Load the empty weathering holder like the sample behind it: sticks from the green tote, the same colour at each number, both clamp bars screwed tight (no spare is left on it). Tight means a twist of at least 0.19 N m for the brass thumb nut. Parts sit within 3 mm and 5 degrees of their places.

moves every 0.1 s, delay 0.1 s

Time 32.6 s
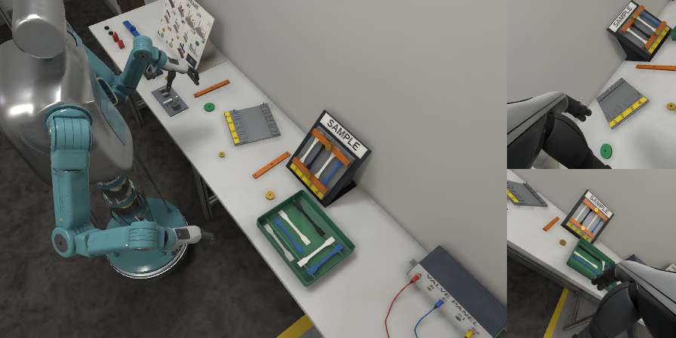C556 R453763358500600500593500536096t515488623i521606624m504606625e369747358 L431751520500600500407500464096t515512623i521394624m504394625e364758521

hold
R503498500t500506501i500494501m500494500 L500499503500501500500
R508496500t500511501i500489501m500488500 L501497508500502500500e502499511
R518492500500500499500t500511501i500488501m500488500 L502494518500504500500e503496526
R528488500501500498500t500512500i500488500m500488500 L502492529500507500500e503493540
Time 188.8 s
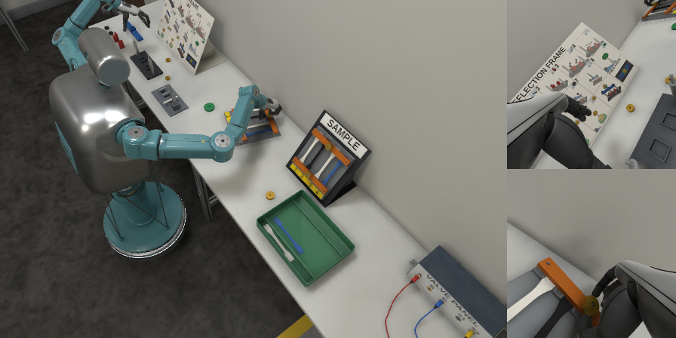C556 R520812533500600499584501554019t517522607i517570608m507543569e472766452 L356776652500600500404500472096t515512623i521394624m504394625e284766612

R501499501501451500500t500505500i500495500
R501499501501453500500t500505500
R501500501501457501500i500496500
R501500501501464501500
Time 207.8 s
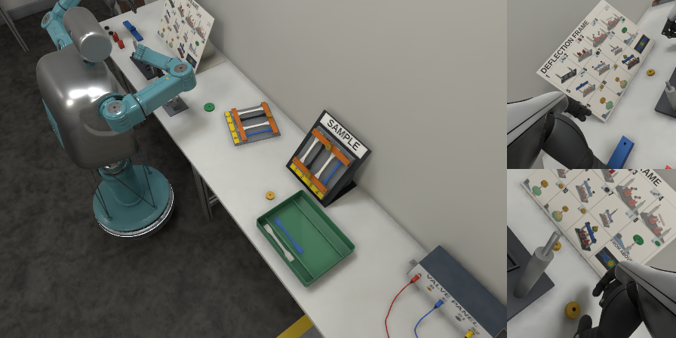C556 R395811603500600500571500571021t516522607i517572608m506543574e430753535 L334776683500600500404500472096t515512623i521394624m504394625e262766643

R495521502e496530501
R497517502e497525500
R499511501e498519499
R500506500e500512498
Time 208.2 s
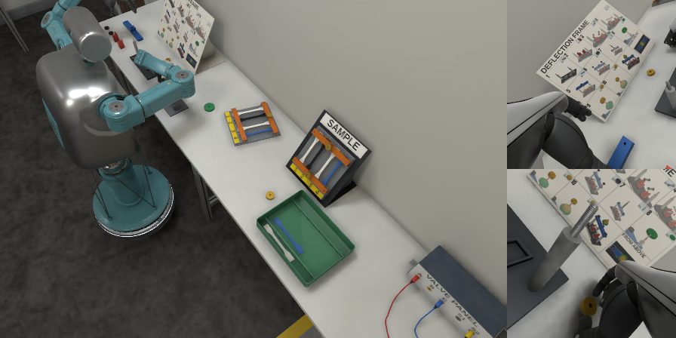C556 R393819604500600500570500571021t516522607i517572608m506543574e429766536 L334777683500600500404500472096t515512623i521394624m504394625e262766643

R500502500500500500500
hold
R500500500
Rt501505500i501495500
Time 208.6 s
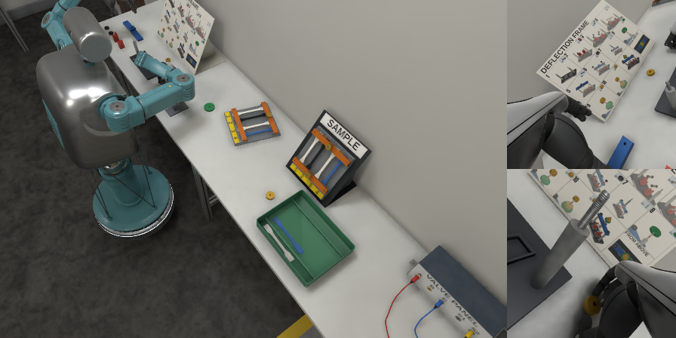C556 R393820604500600500570500571021t516522607i517572608m506543574e428768536 L334776683500600500404500472096t515512623i521394624m504394625e262766643

hold
Ri501495500
Rt500502500i500495500
Rt500502500i500495500
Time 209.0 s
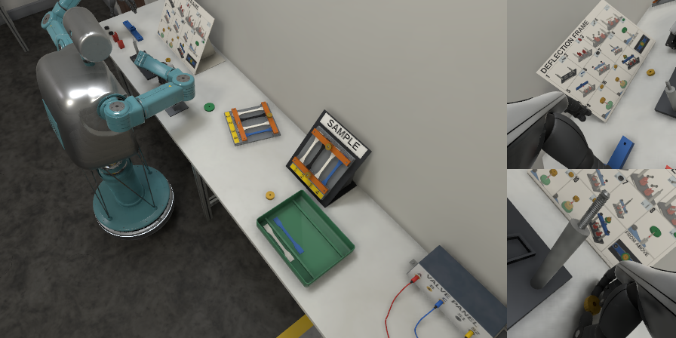C556 R393820604500600500570500571013t517527607i518566608m506543574e428768536 L334776683500600500404500472096t515512623i521394624m504394625e262766643

Ri500495500
Rt500499499i500499499
Rt500501498i501498498m500500499
Rt500503498i501497498m500500497
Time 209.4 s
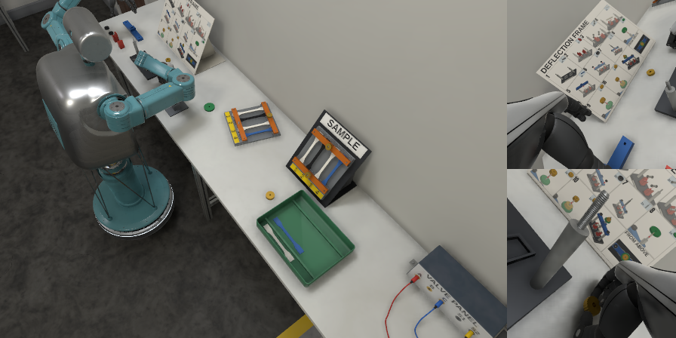C556 R393820604500600500570500571013t517526606i518564608m506543574e429768535 L334776683500600500404500472096t515512623i521394624m504394625e262766643

hold
Rt500503499i500496499m500500497
Ri500495499m500500497
Rt500503499m500500497
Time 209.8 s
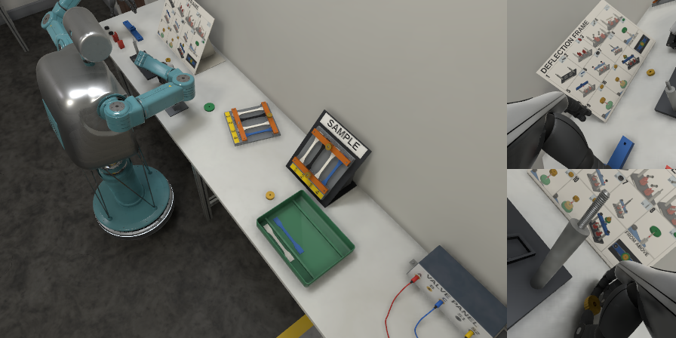C556 R393820604500600500570500571010t517528606i518564608m506543570e429768535 L334776683500600500404500472096t515512623i521394624m504394625e262766643

Rm500500497
hold
Rt500502499m500500497
Re501488502
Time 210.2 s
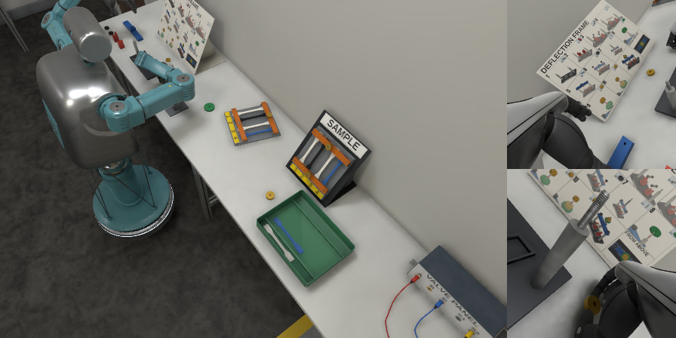C556 R393820604500600500570500571010t517529606i518564608m506543567e429768536 L334776683500600500404500472096t515512623i521394624m504394625e262766643

Rm500500497e500477504
Re500470504
Re497469505
Rm500501499
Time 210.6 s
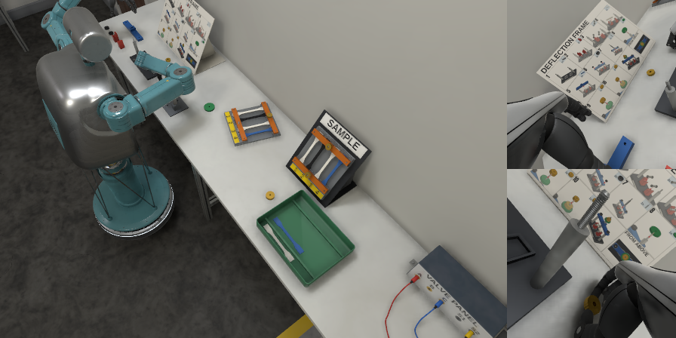C556 R393820604500600500570500571010t518529606i518564608m506543564e428757537 L334776683500600500404500472096t515512623i521394624m504394625e262766643

Re499491501
hold
hold
R500498500
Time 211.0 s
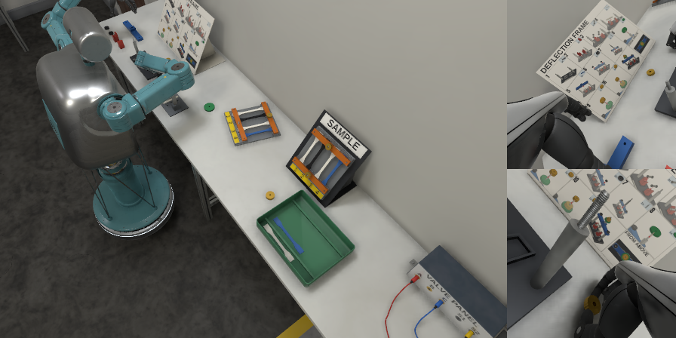C556 R393820604500600500570500571010t518529606i518564608m506544563e428754538 L334776683500600500404500472096t515512623i521394624m504394625e262766643

R500494500e502504498
R500485500e504506496
R501477499500499500500e505505495
R505472496500497500500e509501491
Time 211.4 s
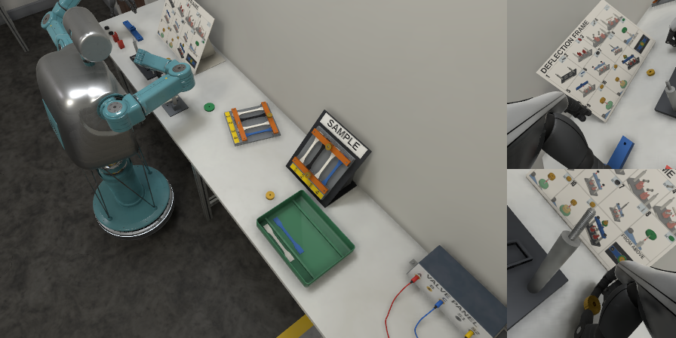C556 R393814604500600500570500571010t518529606i517564608m506544563e429756536 L334776683500600500404500472096t515512623i521394624m504394625e262766643

R509473492500494500500
R517479486500490500500
R522487480499486500500
R527494476499484500500i501494497m500501499
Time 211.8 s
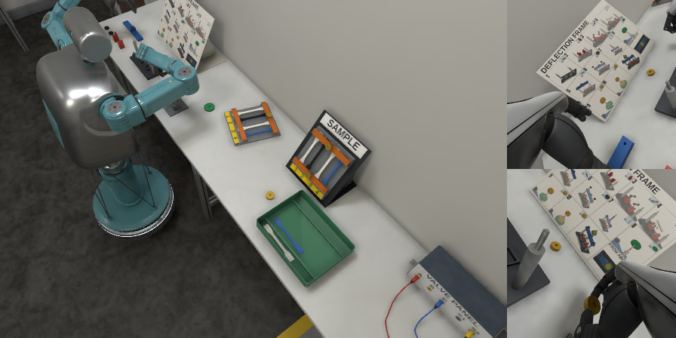C556 R400806599500600500560500580010t518529606i517564608m506544563e437753527 L334776683500600500404500472096t515512623i521394624m504394625e262766643

R530498474500482500500
R531500473500481501500
R531501473500481501500e520499446
R530500473500481500500e515497447
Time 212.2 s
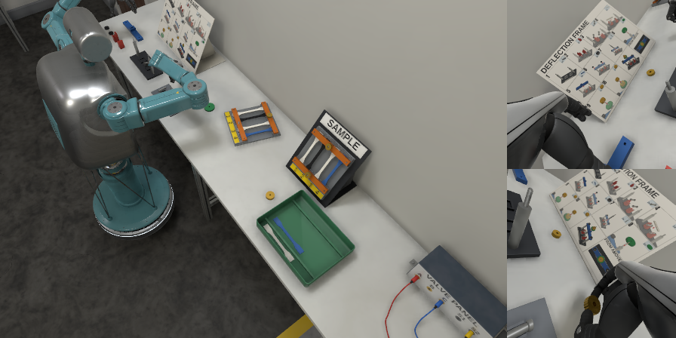C556 R412805588500600500536500593011t518529606i518564608m506545562e447754505 L334776683500600500404500472096t515512623i521394624m504394625e262766643

R531500473500481500500e510498448
R531500473499482500500
R531501473499482500500
R531501473499481500500
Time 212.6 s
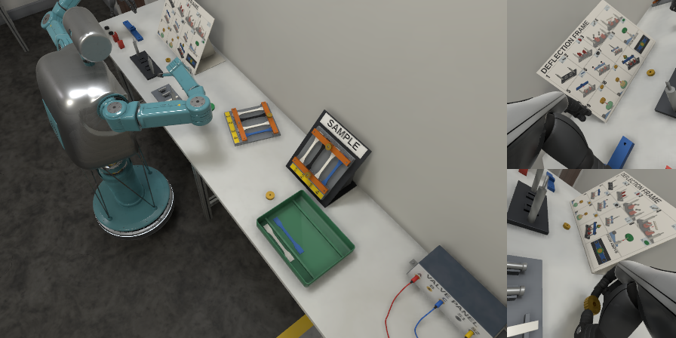C556 R425805576500600500510500599011t518529606i518564608m506545562e450753484 L334776683500600500404500472096t515512623i521394624m504394625e262766643

R531501473500481500500
R531500473500481500500
R531500473500481500500
R531499473500480500500
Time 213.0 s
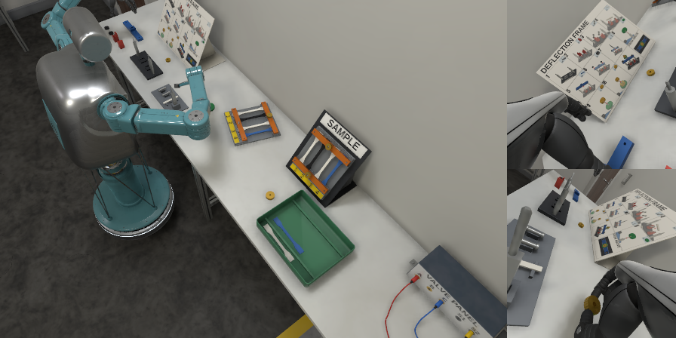C556 R438805565500600500483500599011t518529606i518564608m506545562e449755470 L334776683500600500404500472096t515512623i521394624m504394625e262766643

R530500473499480500500
R530500473499481500500
R530501473500481500500e498502492
R531500473500480500500
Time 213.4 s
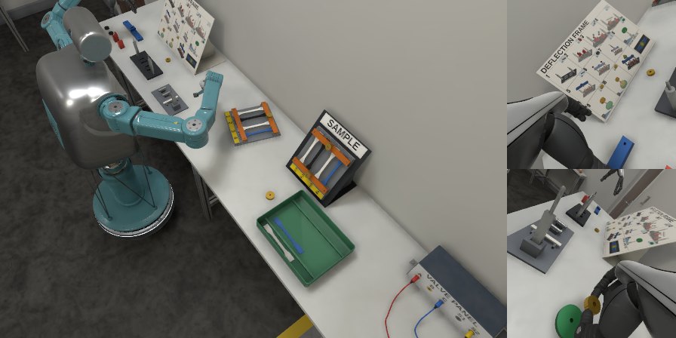C556 R451806553500600500457500590011t518529606i518564608m506545562e448757464 L334776683500600500404500472096t515512623i521394624m504394625e262766643

R531500473500480499500
R530500473500481499500
R530501473499481500500
R531500474499481500500
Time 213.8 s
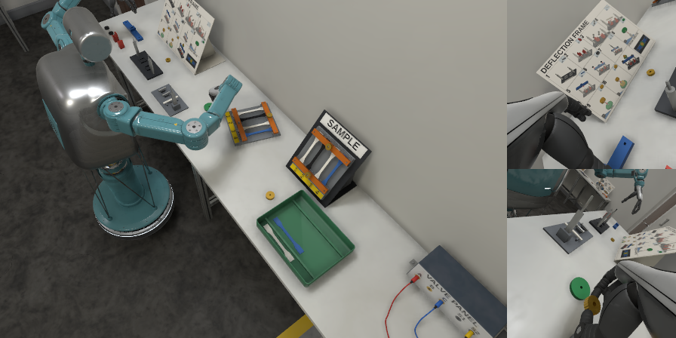C556 R464805542500600501434499575011t518529606i518564608m506545562e448758465 L334776683500600500404500472096t515512623i521394624m504394625e262766643

R531501474499481499500
R531501473499481499500e504495518
R530501473499481499500e504492521
R528499477499483499500
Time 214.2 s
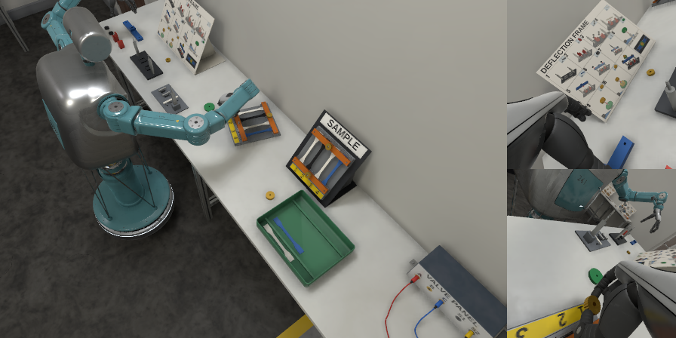C556 R475806532499600501418499557011t518529606i518564608m506545562e449758469 L334776683500600500404500472096t515512623i521394624m504394625e262766643

R524500480498485499500
R517500485498489499500
R511500491499493499500
R505500496499496499500
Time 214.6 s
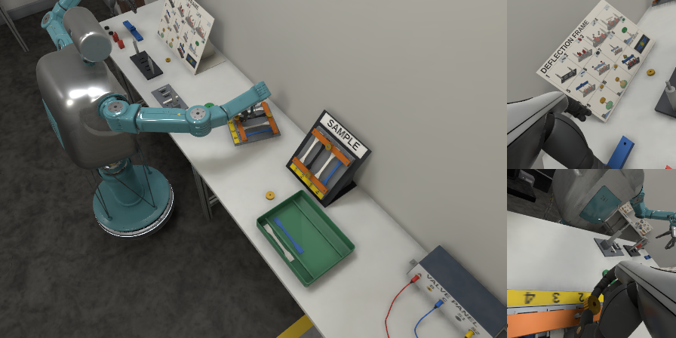C556 R484806524500600501408499540011t518529606i518564608m506545562e450757480 L334776683500600500404500472096t515512623i521394624m504394625e262766643

hold
hold
R501503500
R501506500
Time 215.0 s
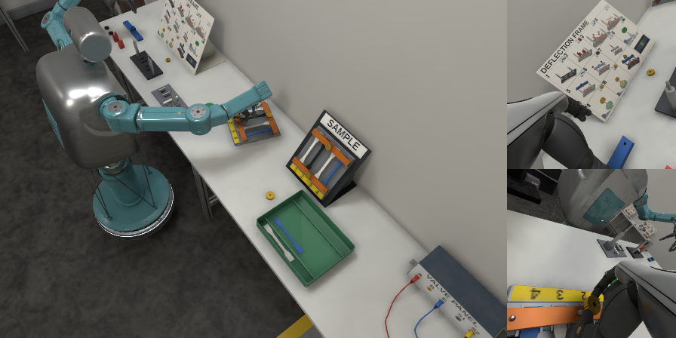C556 R484806524500600500408500538011t518529606i518564608m506545562e450757481 L334776683500600500404500472096t515512623i521394624m504394625e262766643

R501508500
R501508500
R501508500
R500507500
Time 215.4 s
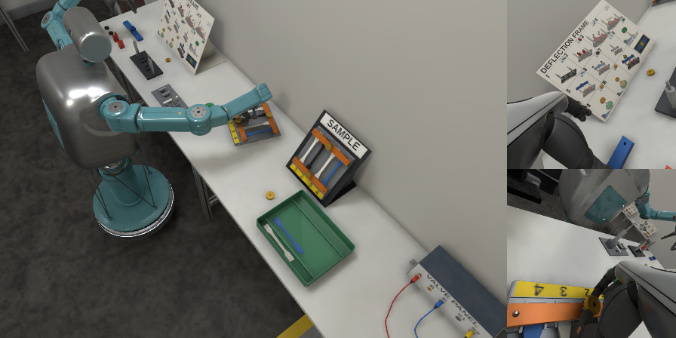C556 R485809523500600500408500538011t518529606i518564608m506545562e450758481 L334776683500600500404500472096t515512623i521394624m504394625e262766643

hold
R500501500
hold
hold
R500501500500503500500i501493497
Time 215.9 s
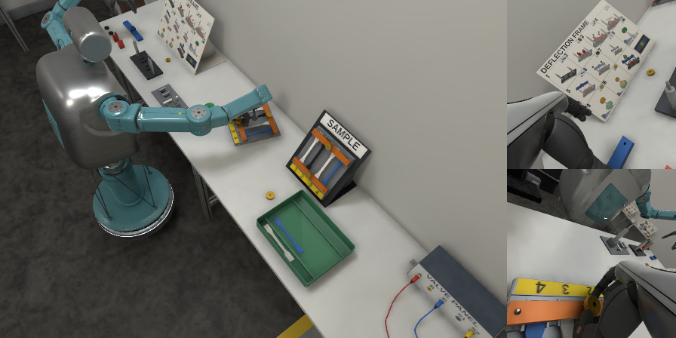C556 R485810524500600500408500538011t518529606i518564608m506545562e450759481 L334776683500600500404500472096t515512623i521394624m504394625e262766643

R500502500500506500500t499504498i501492496
R500503500500508500500
R501503500500509500500
R501502499500516500500
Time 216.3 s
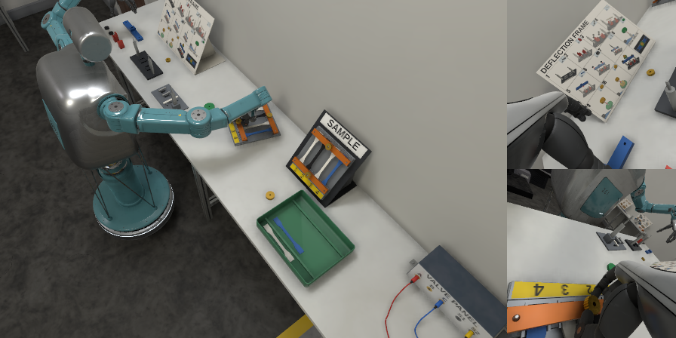C556 R485811524500600500412500548011t517529606i518564607m506545562e450759478 L334776683500600500404500472096t515512623i521394624m504394625e262766643

R501501500500525500500e497499471
R501500499500538500500
R502500499500549500500
R502500499501556500500
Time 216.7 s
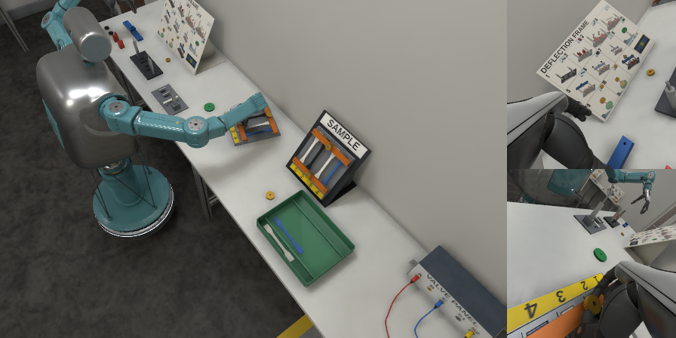C556 R485812523500600498446501584011t517529606i518563607m506545562e447759461 L334776683500600500404500472096t515512623i521394624m504394625e262766643

R502500499501556500500e479493449
R501500498501552500500
R501500498501548500500
R501500498501546500500
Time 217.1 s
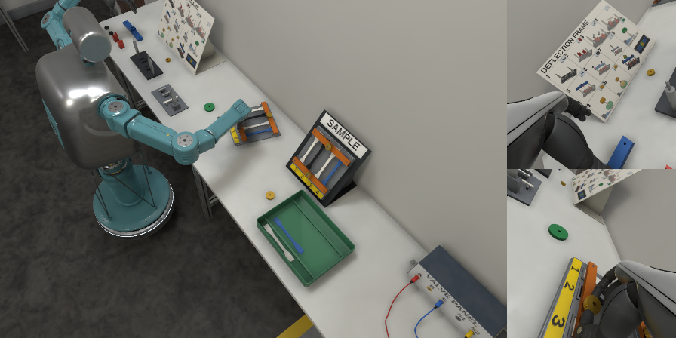C556 R485812523499600499518501598011t517529606i518563607m506545562e439757444 L334776683500600500404500472096t515512623i521394624m504394625e262766643

R501500498500544500500
R501501499500542500500
R500501498500543499500
R500500498500546499500
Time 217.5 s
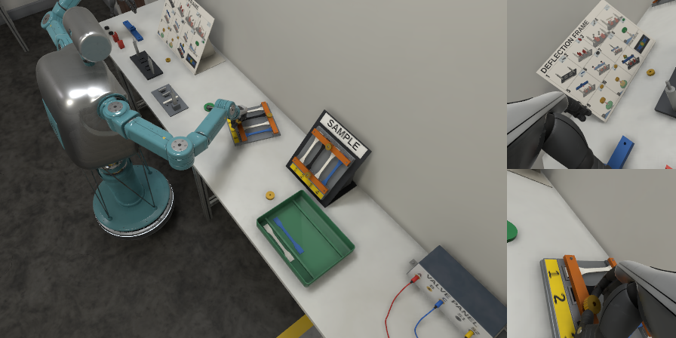C556 R485812523499600499572501569011t517529606i518564607m506545562e437756441 L334776683500600500404500472096t515512623i521394624m504394625e262766643

R500500499500549499500
R500500499500553499500
R500500499501555500500
R500500499500556500500e520501543
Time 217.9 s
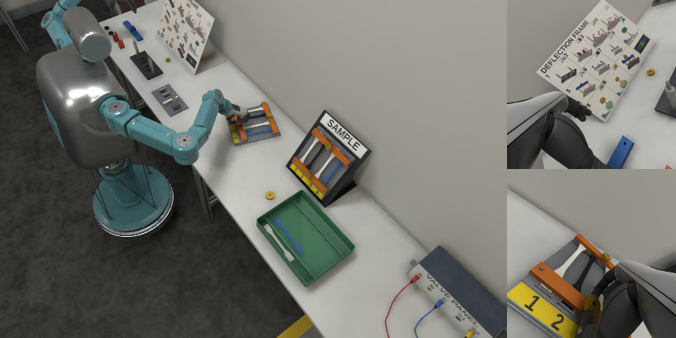C556 R485812523499600501600501502011t517529607i518563607m506545562e443758450 L334776683500600500404500472096t515512623i521394624m504394625e262766643

R500500499500552500500t501502499i501496499
R500500499499541499500t500501500i500499500e512499536
R500500499499522499500t500499500i500501500
R500500499499497500500t499498500i499502500
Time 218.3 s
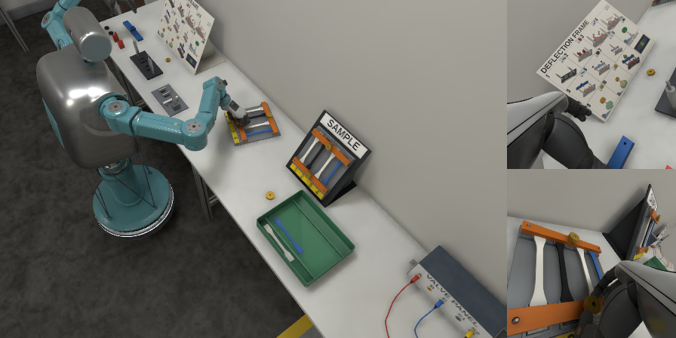C556 R485812523500600501585500448012t517528607i518564608m506545562e448757464 L334776683500600500404500472096t515512623i521394624m504394625e262766643

R501501499500473501500t500497500i500502499
R501500499500455501500i500503499
R500500500500445501500t499496499i500504500
R500500500501441500500
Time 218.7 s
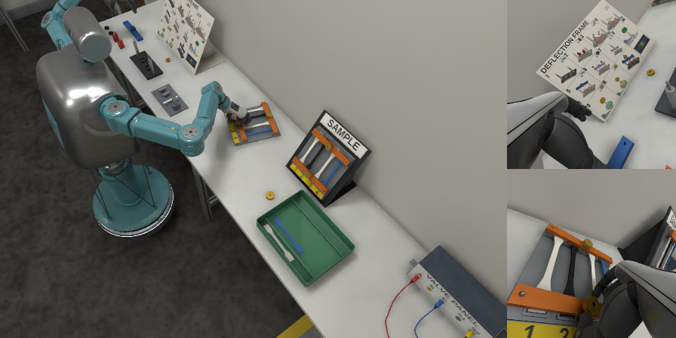C556 R485812522499600499600501499017t517524607i517568607m506545562e443757451 L334776683500600500404500472096t515512623i521394624m504394625e262766643

R500500500501443500500t499498499m500499503e480497464
R500500500501448500500t500501500m500498507
R501499501501452500500i499501500m500498507
R501499501501455500500m500499507
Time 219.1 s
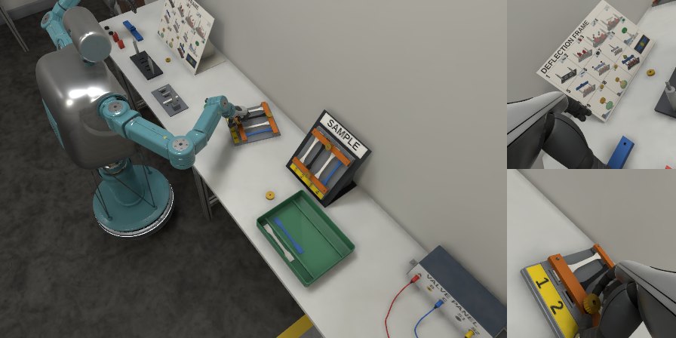C556 R485812522499600498573502568018t516523606i517570607m506543568e437756441 L334776683500600500404500472096t515512623i521394624m504394625e262766643

R501499501502456500500m500500505
R501500501501457501500
R501499502501456500500m500501502
R500499502501454500500e515502525
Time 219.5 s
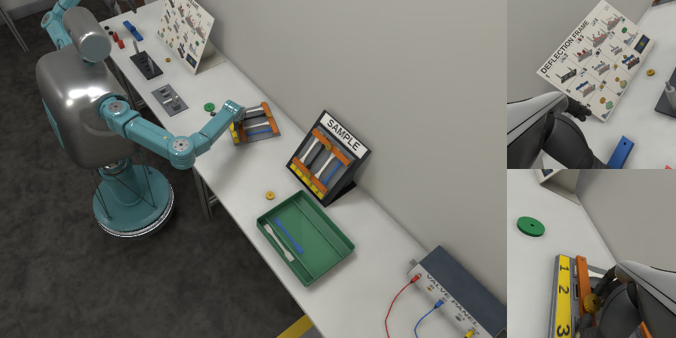C556 R485812523499600498527502596018t516524606i517570607m506543573e438757442 L334776683500600500404500472096t515512623i521394624m504394625e262766643

R500499501501450500500m500500501
R500499501500446500500
R499501501500443500500t501505500i501495500
R499501502500442500500e518501563
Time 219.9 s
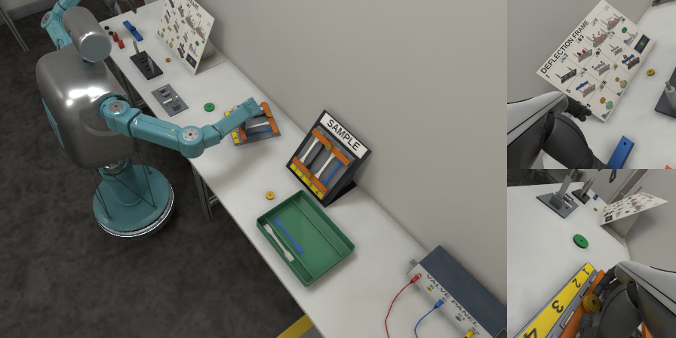C556 R485812523500600500447500585017t517525607i517569607m506543574e447760461 L334776683500600500404500472096t515512623i521394624m504394625e262766643

R498500501500449500500
R499499501499460500500i500501500
R499500500499482500500t500499499i500499499
R500500500498507499500t499501498i500496498m500500498
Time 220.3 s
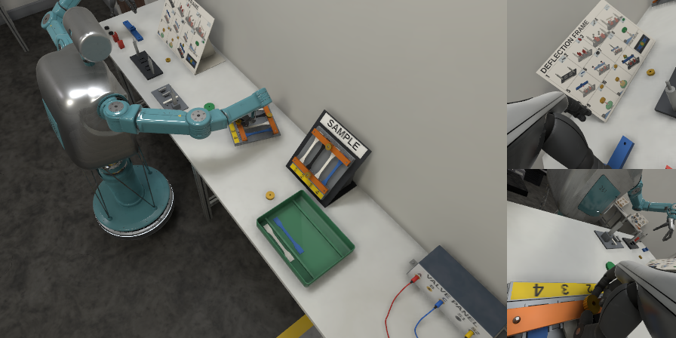C556 R485812524500600501410499544013t518527607i518567607m506543574e450759480 L334776683500600500404500472096t515512623i521394624m504394625e262766643

R501500499498530499500t500504498i501494498m500500497
R501500498499546500500m500500497e491499447
R501500498500555500500t501506499i501494499m500500497
R501500498500558500500m500500497
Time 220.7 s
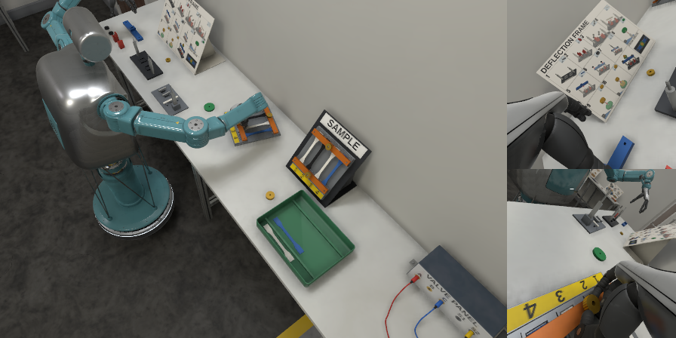C556 R485812524500600498449501586010t517528606i518564607m506543571e447759461 L334776683500600500404500472096t515512623i521394624m504394625e262766643

R501500498501556500500m500500497
R501500498501552499500i501494498m500500497e480492459
R500501498501548499500t501505498m500500497
R500501499501545500500m500500497
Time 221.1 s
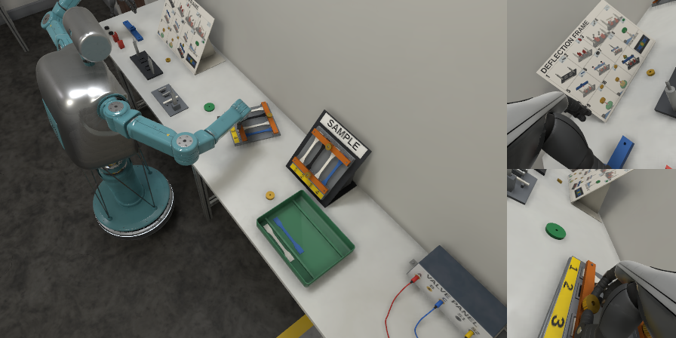C556 R485812523499600499522501598010t517529606i518564607m506544567e439757444 L334776683500600500404500472096t515512623i521394624m504394625e262766643

R499501499500543500500m500500497
R499501499500543499500t501504498i500495498
R499501499500543499500m500501498
R500500499500544499500
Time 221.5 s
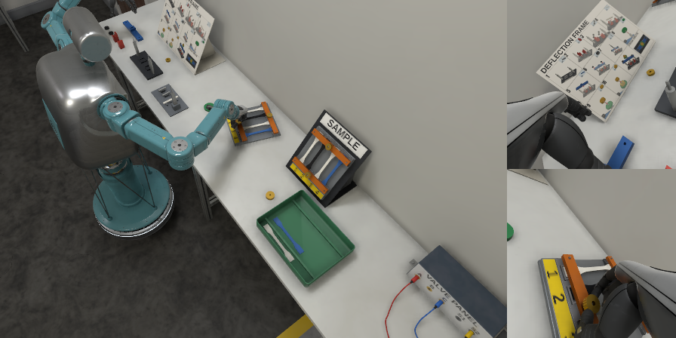C556 R485812523499600499574501567010t517529606i518564607m506544564e437756441 L334776683500600500404500472096t515512623i521394624m504394625e262766643

R500500500500549499500m500501499
R500500500500554499500
R500500500500557499500
R500500500499556499500e520501544
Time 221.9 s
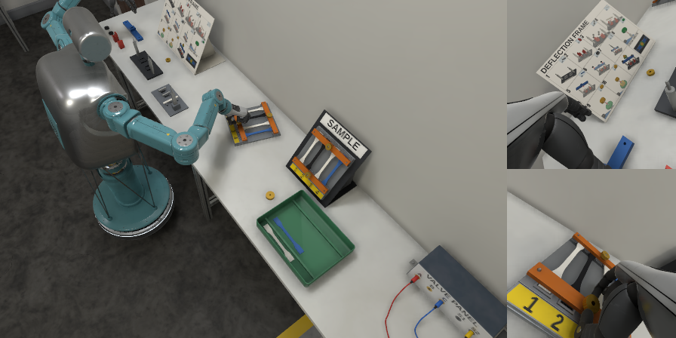C556 R485812522499600501600501509010t518529606i518564607m506545563e441757447 L334776683500600500404500472096t515512623i521394624m504394625e262766643

R500500500499547499500
R500500500499535500500
R500500500499520500500
R501500500499508500500
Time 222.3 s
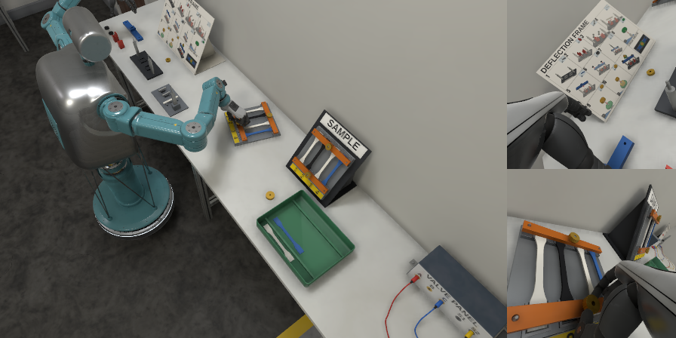C556 R484812523500600501586501449010t518529606i518564607m506545563e447758463 L334776683500600500404500472096t515512623i521394624m504394625e262766643

hold
hold
R501500500499503500500t500502499i500497499
Rt500501500i500499500
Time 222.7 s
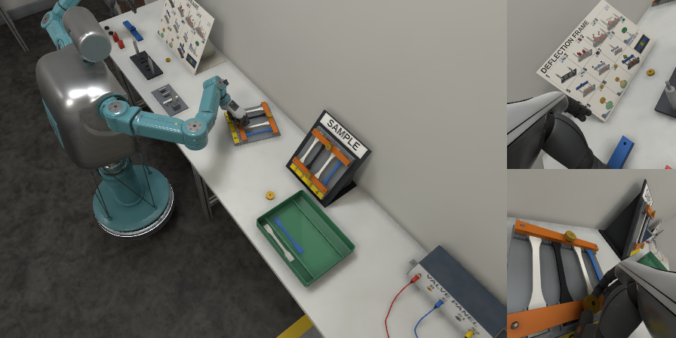C556 R484812523500600501584500446011t518529606i518564607m506545563e448758464 L334776683500600500404500472096t515512623i521394624m504394625e262766643

R501500500500493501500t500499500i500501500e499496495
R501500500500478501500t500498500i500502500
R502500500500461500500t500497500i500502500
R502500500500448500500t500497500i500503500
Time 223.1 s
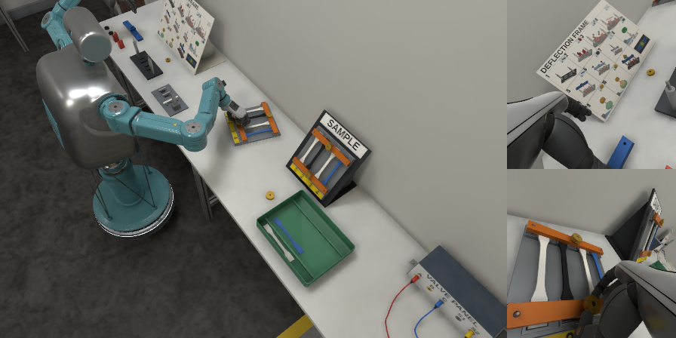C556 R485812523500600500596501472014t518527607i518566608m506545563e446757458 L334776683500600500404500472096t515512623i521394624m504394625e262766643

R501500499500443500500t499496500i499503500
R500500500500442500500t499496500e480495462
R500500500501446501500t500499500m500499504
R501500500501451501500i500501500m500500506
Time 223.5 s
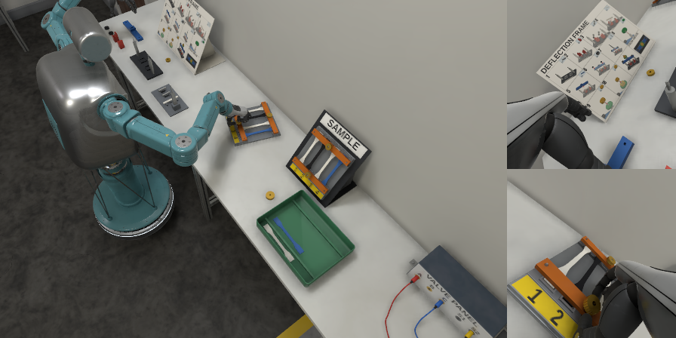C556 R485812523499600499591501541019t517522607i517569608m506545563e440756445 L334776683500600500404500472096t515512623i521394624m504394625e262766643

R501500500501455500500t500501500m500500506
R501499501501456500500m500500506
R501499501501457500500m500499505
R501500501501456500500m500499504
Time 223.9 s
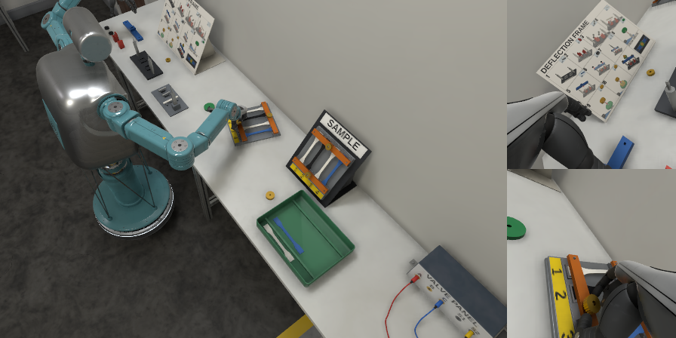C556 R485812523499600499540502591019t517523607i517570608m506544572e438757442 L334776683500600500404500472096t515512623i521394624m504394625e262766643

R501500501501455500500
R500500502500452500500
R499500502500447500500m500500501e519504540
R499500502500443500500t500504500i500496500
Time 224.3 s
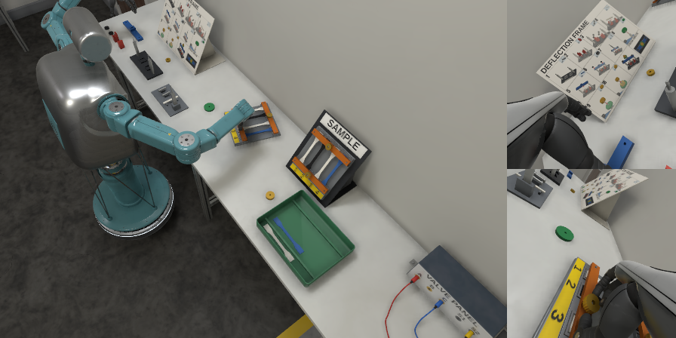C556 R486812523500600499483501598018t517523607i517570608m506543574e442759449 L334776683500600500404500472096t515512623i521394624m504394625e262766643

R499500501500442500500t500505500i500495500
R498500501500445500500
R498499501499456500500t500503500i500496500
R499499500499472500500t500498499i500499499e504495535
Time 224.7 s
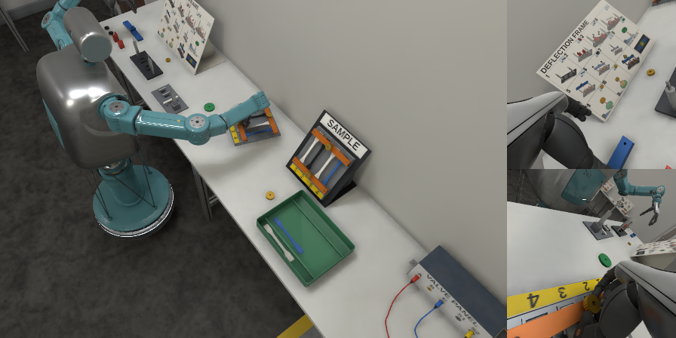C556 R485812524500600501414499552012t517527607i517565608m506543574e450760476 L334776683500600500404500472096t515512623i521394624m504394625e262766643

R500500500498498500500t500500498i501497498m500500499
R501500499498522499500t500504498i501496498m500500497
R502501498499541499500t500505498i501495498
R502500498500553499500t501506498i501494498m500500497
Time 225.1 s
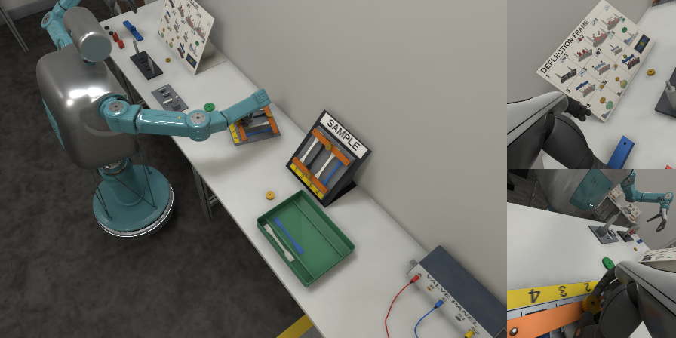C556 R485812524500600499427501569011t517528606i518564607m506543572e449760469 L334776683500600500404500472096t515512623i521394624m504394625e262766643

R501500498500558500500m500500497e482495439
R501500498500557500500t501505499m500500497
R500500498501553500500m500500497
R500500499501549499500m500500497
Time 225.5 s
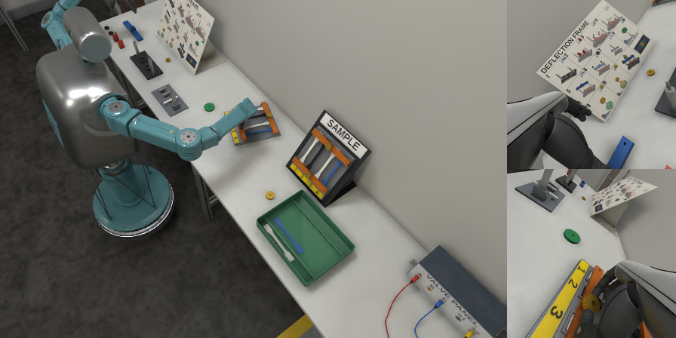C556 R486812523499600498499502600010t517529606i518564607m506543568e441758448 L334776683500600500404500472096t515512623i521394624m504394625e262766643

R499500499501546499500m500500497
R499500499501545500500
R499500499501544500500m500500497
R499500500500543499500
